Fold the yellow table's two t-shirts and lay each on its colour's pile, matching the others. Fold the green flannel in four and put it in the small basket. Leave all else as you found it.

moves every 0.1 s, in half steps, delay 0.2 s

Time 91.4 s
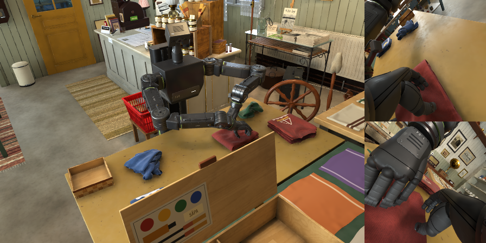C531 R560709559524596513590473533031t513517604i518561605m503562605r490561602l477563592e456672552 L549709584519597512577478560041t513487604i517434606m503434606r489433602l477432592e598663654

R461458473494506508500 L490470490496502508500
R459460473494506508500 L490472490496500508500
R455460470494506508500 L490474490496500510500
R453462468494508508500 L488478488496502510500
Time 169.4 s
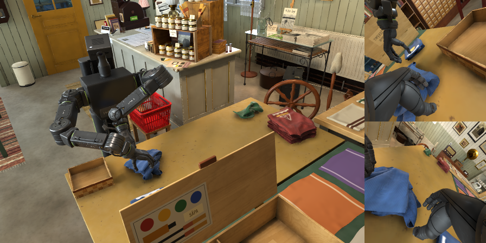C531 R436700494500600500589499545048t512509604i518570605m503570605r490570602l477572592e350659513 L409710535500600500453500588039t513486605i517435605m504434605r489434602l477432592e459628580

L500520500
L502518496
L504516490
L509512484
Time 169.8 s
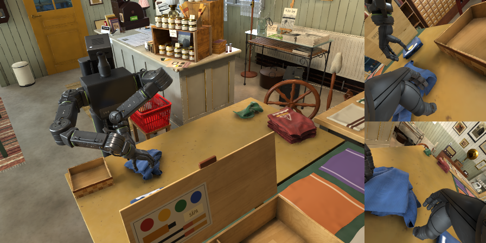C531 R436700494500600500589499545048t512509604i518570605m503570605r490570602l477572592e350659513 L409715534500600500453500588039t513486605i517435605m504434605r489434602l477432592e459631578

L513510482e500506498
L513510484
L508510490
L504512496
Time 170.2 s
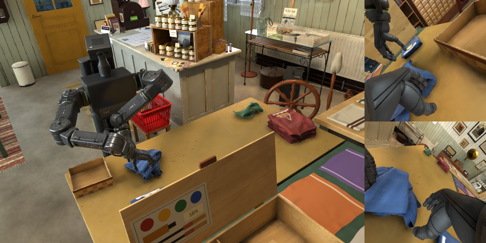C531 R436700494500600500589499545048t512509604i518570605m503570605r490570602l477572592e350659513 L411717531500600500453500588039t513486605i517435605m504434605r489434602l477432592e459633578

L502512500
L500510502
hold
hold
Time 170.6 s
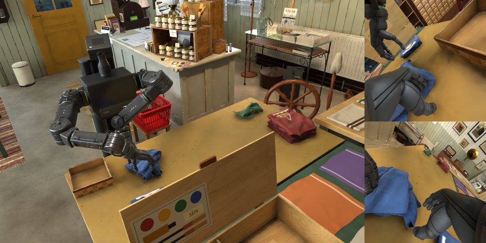C531 R436700495500600500589499545048t512509604i518570605m503570605r490570602l477572592e350659513 L411719530500600500453500588039t513486605i517435605m504435605r489434602l477432592e459634577

Lt500498500i501502500m500502500r500502500l500502500
Lt500495500i500505500m500505500r500505500l500505500
Li500505500r500505500
Lt500495500i500505500m500505500r500505500l500505500
Lt500496500i500505500m500505500r500505500l500505500
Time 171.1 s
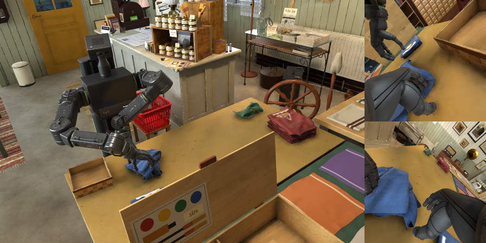C531 R436700495500600500589499545048t512509604i518570605m503570605r490570602l477572592e350659513 L411719530500600500453501588037t513486605i518436605m504435605r490435602l477433592e458634577

Lt500496500i500505500m500505500r500505500l500505500
Lt500496500i500505500m500505500r500505500l500505500
Lt500495500i500505500m500505500r500505500l500505500
Li500505500m500505500r500505500l500505500
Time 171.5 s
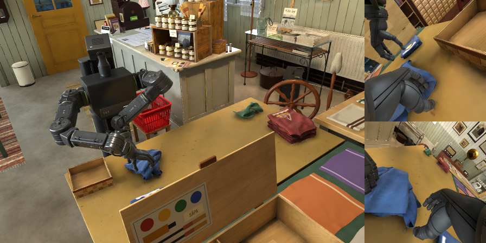C531 R436700495500600500589499545048t512509604i518570605m503570605r490570602l477572592e350659513 L411719530500600499453501588025t513479605i517442605m504442605r489442602l477441592e458634577

Lt500496500i500506500m500505500r500505500l500505500
Lt500495500i500506500m500505500r500505500l500505500
Lt500495500i500506500m500505500r500505500l500505500
Lt500495500i500506500m500505500r500506500l500505500
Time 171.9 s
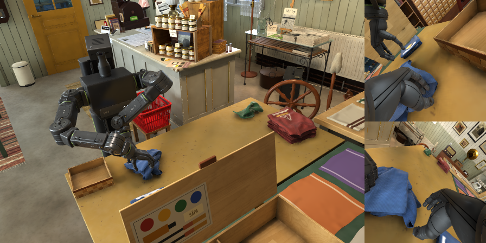C531 R436700495500600500589499545048t512509604i518570605m503570605r490570602l477572592e350659513 L411719530500600499453501588014t513474605i517447606m504448605r489448602l477447592e458634577

Lt500495500i500506500m500505500r500506500l500505500
Lt500494500i500507499m500505500r500506500l500506500
Lt499494500i500507499m500505500r500506500l500506500
Lt500493499i500507498m500506500r500505499l500505500
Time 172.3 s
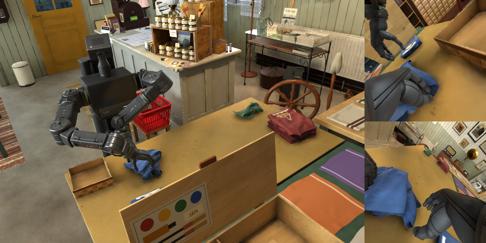C531 R436700495500600500589499545048t512509604i518570605m503570605r490570602l477572592e350659513 L411719530500600500453501588003t513469605i517454606m504454605r489455603l477453592e458634577

Lt500492499m500506500
Lt501487496i499506497m500502498
Lt503470488i498514494m501506496
Lt506456475i497523487m501511493
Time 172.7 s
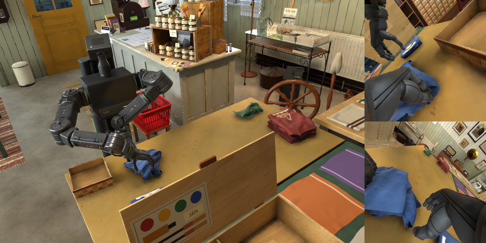C531 R436700495500600500589499545048t512509604i518570605m503570605r490570602l477572592e350659513 L411719530500600500453500588000t512469606i518458606m503459606r489462602l476459592e458634577

Lt507453470i496526485m501513493
Lt508459473
Lt508464475i496522487
hold
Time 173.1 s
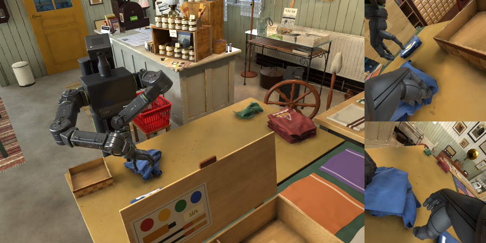C531 R436700495500600500589499545048t512509604i518570605m503570605r490570602l477572592e350659513 L411719530500600500453500588000t511457603i518461604m504460605r489462602l477460592e458634577

hold
L500494504
L500484504
L498474506
L498468506
L496466508
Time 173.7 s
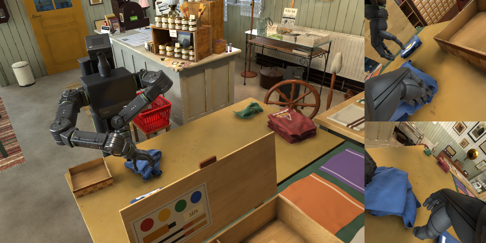C531 R436701494500600500589499545048t512509604i518570605m503570605r490570602l477572592e350659513 L411718530500600500453500588000t511454602i518460605m503461604r489462602l477460592e459634577

L498466508
L498468506
L498474506e498480508
L498484504t501509502i499498501m500497501r500496500l500496500
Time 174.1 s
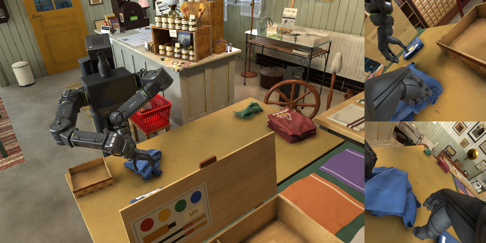C531 R436700495500600500589499545048t512509604i518570605m503570605r490570602l477572592e350659513 L411713531500600500453500588000t511454602i518461605m503462604r489462602l477460592e459630579

hold
hold
L500498502t500505501i500501500
Lt500502500
